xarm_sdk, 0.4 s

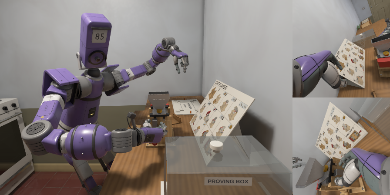R 528 -53 134, -50 87 0, 81 46 -37, 40, tips 15 19 124, 23 74 125, 6 74 125, -10 40 66. L 488 339 317, 18 -8 -98, -89 41 -20, 20, tips 15 -22 124, 16 -71 126, 6 -43 74, -10 -40 66. Base. Camera 911 -657 437, -55 79 -25, 83 56 -6
right.set_servo_cartesian([528.5, -53.2, 134.0, -90.1, -68.1, 29.8])
right.set_gripper_position(354)
right.move_thumb(15.1, 19.4, 124.3)
right.move_index(23.4, 74.4, 125.4)
right.move_middle(6.2, 74.4, 125.1)
right.move_ring(-10.0, 40.3, 65.6)
left.set_servo_cartesian([487.5, 338.8, 317.1, -168.5, 0.3, -114.9])
left.set_gripper_position(181)
left.move_thumb(15.0, -21.8, 124.3)
left.move_index(15.5, -71.2, 125.8)
left.move_middle(6.2, -43.3, 74.0)
left.move_ring(-10.4, -40.3, 65.7)
base.move(0.0, 0.0, 0.0)

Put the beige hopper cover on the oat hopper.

right.set_servo_cartesian([549.3, -89.5, 133.8, -90.1, -68.1, 29.8])
right.set_gripper_position(353)
right.move_thumb(15.3, 19.5, 124.3)
right.move_index(24.1, 74.3, 125.2)
right.move_middle(6.3, 74.4, 125.2)
right.move_ring(-10.0, 40.3, 65.1)
left.set_servo_cartesian([487.6, 338.7, 317.1, -168.5, 0.3, -114.9])
left.set_gripper_position(176)
left.move_thumb(14.4, -21.8, 124.3)
left.move_index(15.5, -70.8, 125.7)
left.move_middle(6.1, -43.5, 74.2)
left.move_ring(-10.4, -40.3, 65.8)
